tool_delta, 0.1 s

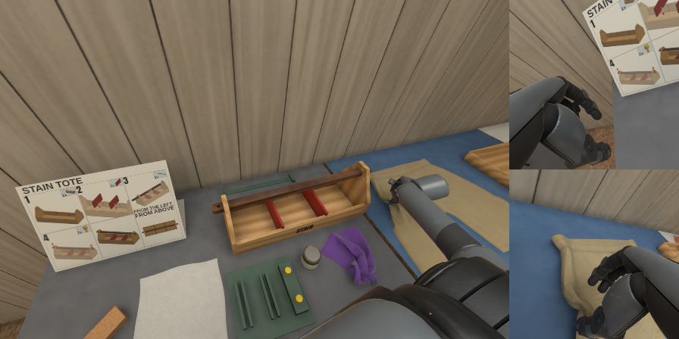R 562 654 523, -4 99 10, 55 -7 83, 47, tips 17 15 124, 26 78 125, 6 78 124, -13 40 66. L -570 504 85, 0 100 0, 66 0 -75, 21, tips 17 -21 124, 26 -72 125, 6 -44 75, -13 -40 67. Base. Head -25 44. Camera 721, 0 70 72, 100 0 0

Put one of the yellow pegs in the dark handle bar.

R497461479501497484499t500500500i500500500m500500501r500500500 L500500500500500500499t500500500i500500500m500500500r500500500 B500500500
